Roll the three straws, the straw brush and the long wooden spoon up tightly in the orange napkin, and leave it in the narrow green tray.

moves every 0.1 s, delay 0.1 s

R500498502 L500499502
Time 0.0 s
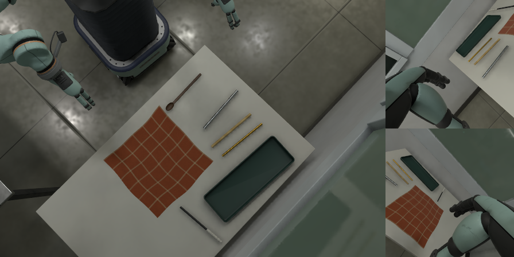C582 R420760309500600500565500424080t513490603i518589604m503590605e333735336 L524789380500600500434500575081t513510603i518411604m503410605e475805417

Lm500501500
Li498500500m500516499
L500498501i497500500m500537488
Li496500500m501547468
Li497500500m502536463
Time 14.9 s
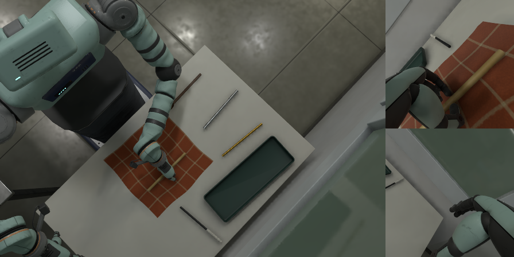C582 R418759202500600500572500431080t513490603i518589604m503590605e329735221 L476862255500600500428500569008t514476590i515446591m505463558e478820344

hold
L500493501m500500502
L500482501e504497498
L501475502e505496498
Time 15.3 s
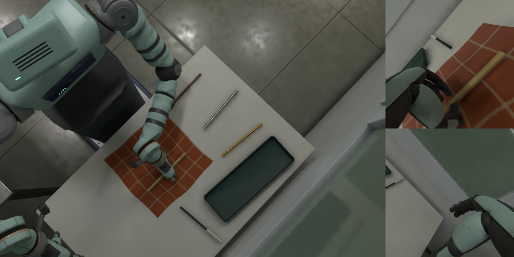C582 R418759202500600500572500431080t513490603i518589604m503590605e329735221 L476860255500600500428500569008t514475590i515446592m505464562e478820344

L502473504
L508477511
L517483520
L525490529
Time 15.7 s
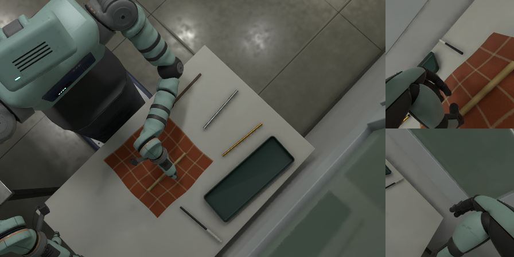C582 R418760202500600501572500431080t513490603i518589604m503590605e329735221 L479850258500600500428500569008t514475590i515446592m505464562e480819345

L530494535500499500500e519499533
L533497538e521496537
L533498538500499500500e519494538
L533497538e517491538
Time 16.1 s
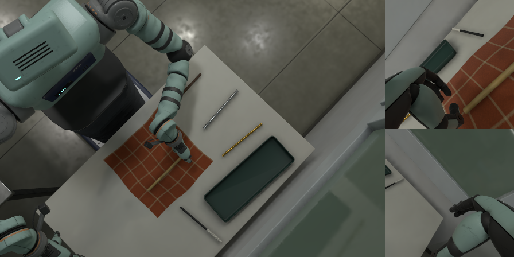C582 R418759202500600500572500431080t513490603i518589604m503590605e329735221 L493848273500600499427500569008t514475590i515446592m505464562e487819360

L533497538500499500500e516489539
L532497538500498500500e514487538
L533497538e513484538
L533497538501499500500
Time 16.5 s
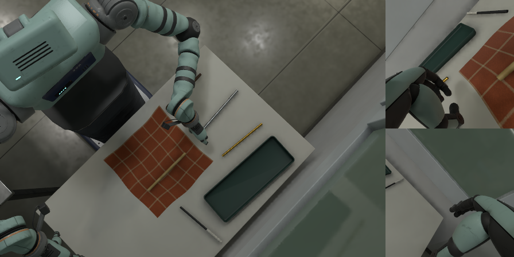C582 R418759202500600500572500431080t513490603i518589604m503590605e329735221 L507847290500600499426501567008t514475590i515446592m505464562e494815378

L533498538
L533500537500499499500
L531504535
L525508530500499500500
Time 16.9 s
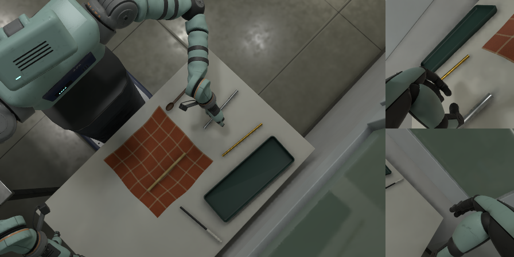C582 R418759202500600500572500431080t513490603i518589604m503590605e329735221 L523847308500600499425501566008t514475590i515446592m505464562e498804399

L518510522
L511508513
L504503505
hold
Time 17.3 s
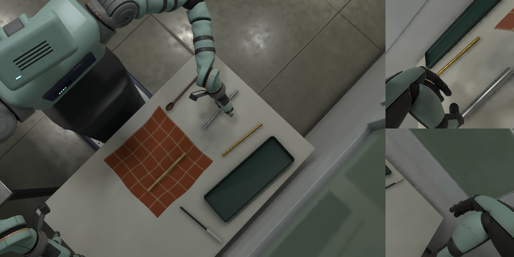C582 R418759202500600500572500431080t513490603i518589604m503590605e329735221 L529851315500600499425500566008t514475590i515446592m505464562e497802404

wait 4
L499498500
hold
L499499500
hold
hold
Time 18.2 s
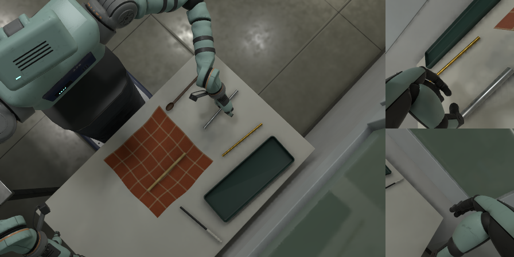C582 R418759202500600500572500431080t513490603i518589604m503590605e329735221 L529851314500600499425500566008t514475590i515446592m505464562e497802403

L497509505t500505501i499495500
L495519508501500500500
L496520506t500504500
L498517502
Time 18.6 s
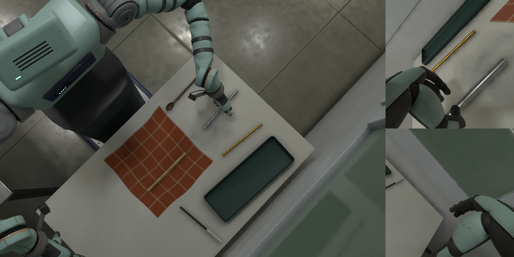C582 R418759202500600500572500431080t513490603i518589604m503590605e329735221 L528857316500600500425500566014t514479591i514442592m505464562e496804404

L499513501
L499509501
L499504500
L499501501
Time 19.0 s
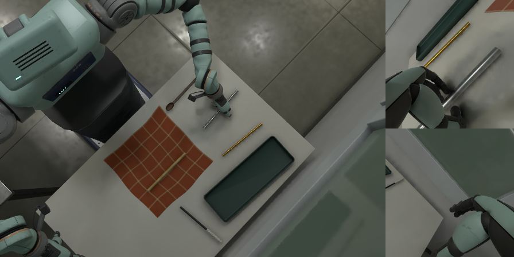C582 R418759202500600500572500431080t513490603i518589604m503590605e329735221 L527862316500600500425500566015t514480590i514442591m505464562e494806404

hold
Li500499501
Lt500497500i500502501
Lt500495500i500504501
hold
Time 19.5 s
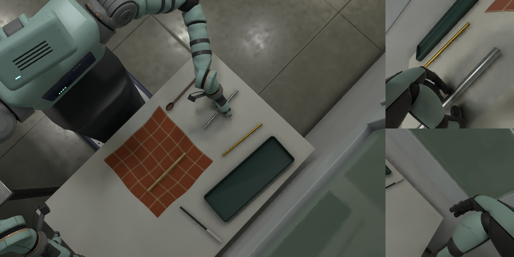C582 R418759202500600500572500431080t513490603i518589604m503590605e329735221 L527862316500600500425500566014t514479590i514442591m505464562e494806404

Li500504500
Li500504500
Lt500499500i500504501
Lt500498500i500504501
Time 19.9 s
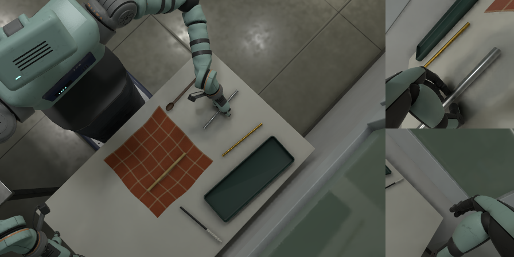C582 R418759202500600500572500431080t513490603i518589604m503590605e329735221 L527862316500600500425500566007t514475590i515447591m505464562e494806404

Lt500497500i500504501
Li500504500
Lt500497500i500504500
Lt500500499i500501499
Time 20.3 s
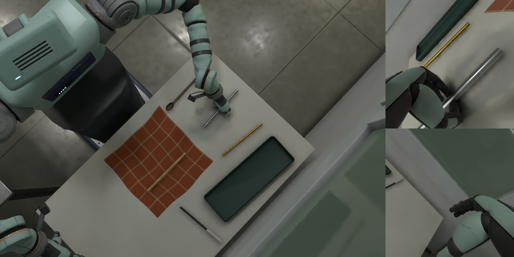C582 R418759202500600500572500431080t513490603i518589604m503590605e329735221 L527862316500600500425500566003t514473591i515451591m505464562e494806404

Lt501498499i501502499m500500498
Lm500500497
Lt501497499i501503499
Lm500500497
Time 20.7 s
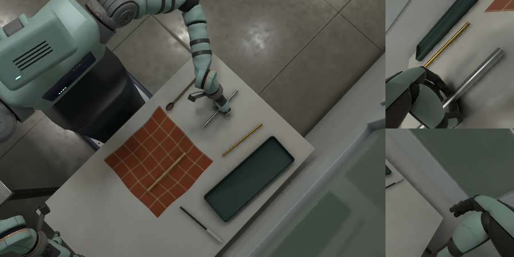C582 R418759202500600500572500431080t513490603i518589604m503590605e329735221 L527862316500600500425500566003t515473590i516451591m505464559e493806404

hold
hold
Lm500500497
hold
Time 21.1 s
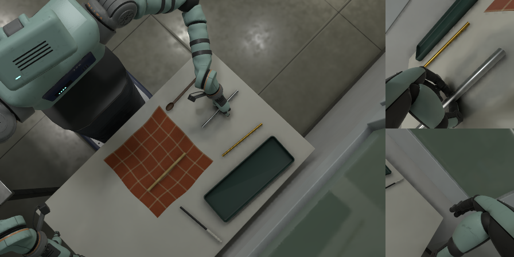C582 R418759202500600500572500431080t513490603i518589604m503590605e329735221 L527862316500600500425500566003t515473590i516451591m505464557e493806404

hold
hold
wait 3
L499498501
L499488501
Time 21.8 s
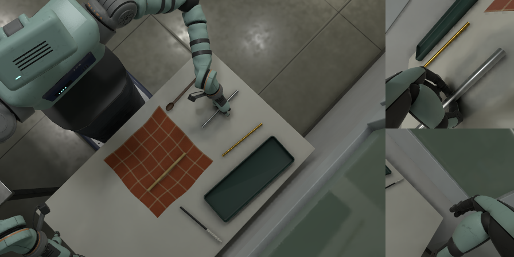C582 R418759202500600500572500431080t513490603i518589604m503590605e329735221 L527862316500600500425500566003t515473590i516451591m505463555e494806404

L500477501
L499471500
L498470498e510487500
L493473492499500499500e508493496
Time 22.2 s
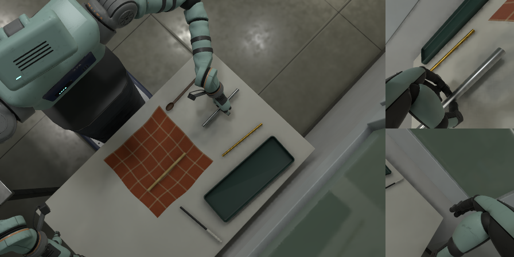C582 R418759202500600500572500431080t513490603i518589604m503590605e329735221 L527855316500600500425500566003t515473590i516451591m505464555e496803405

L485477485497500497500e503503491
L475485475496501495500
L467492466495501494500
L464495462494501493500
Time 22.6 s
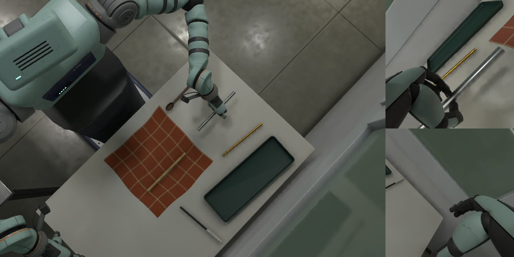C582 R418759202500600500572500431080t513490603i518589604m503590605e329735221 L519845307506600496425507566003t515473590i516451591m505463555e495808398

L463495461493501493500
L463496462493501493500
L463495462493502493500e482521465
L463496462493502494500e483517464
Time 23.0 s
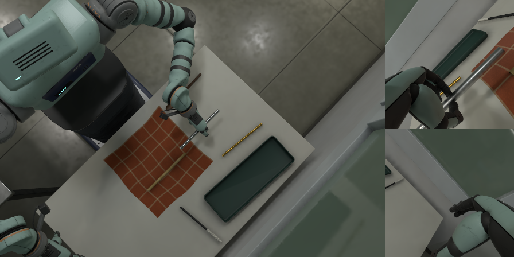C582 R418759202500600500572500431080t513490603i518589604m503590605e329735221 L503843289516598486428522566003t515473590i516451591m505463555e487820382

L463496462493501494500e481515463
L463496462493501493500e480513463
L464496463494502493500e481509463
L465502464495502495500e482506465
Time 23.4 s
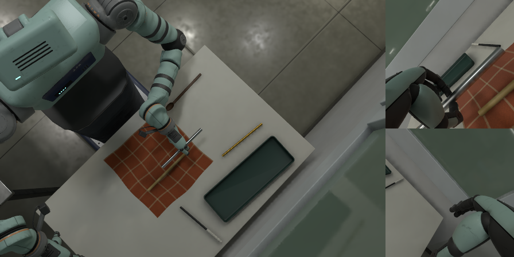C582 R418759202500600500572500431080t513490603i518589604m503590605e329735221 L489842273525594477431534564003t515473590i516451591m505463555e480825370

L469509467495501496500e482503468
L477513476e486501477
L485514486e492500485
L493509494e497500493
